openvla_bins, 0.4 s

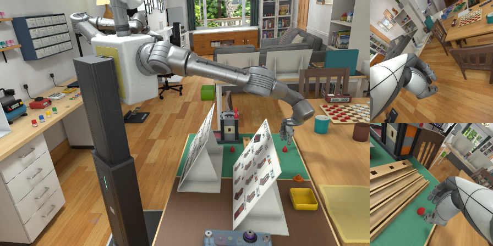R 531 89 1415, 7 91 41, -10 -40 91, 37, tips 14 24 134, 25 77 135, 7 77 135, -11 44 71. L -175 -477 1801, 9 91 41, -82 30 -49, 12, tips 16 -37 134, 26 -65 136, 7 -65 135, -11 -44 71. Base. Camera 769, -8 -91 -40

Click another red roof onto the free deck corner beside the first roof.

128 129 129 128 128 128 90 128 128 128 128 128 128 128 128 128 128 128 128 128 128 128 128 128 128 30 128 128 128 128 128 128 128 128 128 128 128 128 128 128 128
